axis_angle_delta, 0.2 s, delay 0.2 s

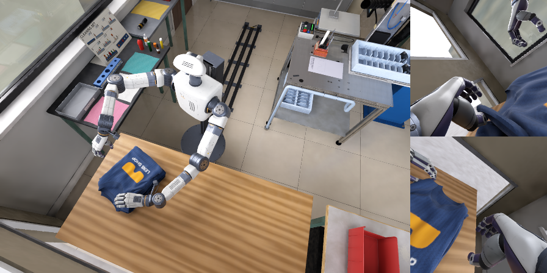R 688 -159 201, 0 -1 -100, 100 -1 0, 50, tips 15 14 124, 21 79 126, 4 79 126, -13 79 121, -28 82 109. L 819 99 127, 52 -62 -59, -37 45 -81, 39, tips 15 -21 124, 21 -74 125, 4 -75 125, -13 -73 121, -28 -75 110. Base. Camera 703 627 1333, -36 -31 -88, -64 77 -1

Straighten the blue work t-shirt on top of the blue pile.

right position: 0.0 0.0 0.0; gripper: 5.0; thumb: 0.0 0.0 0.0; index: 0.0 0.0 0.0; middle: 0.0 0.0 0.0; ring: 0.0 0.0 0.0; little: 0.0 0.0 0.0
left position: -0.2 0.2 -0.4; gripper: 2.7; thumb: 0.0 -0.6 0.0; index: 0.0 0.6 0.0; middle: 0.0 0.8 0.0; ring: 0.0 0.8 0.0; little: 0.0 0.5 0.0
base: 0.0 0.0 0.0
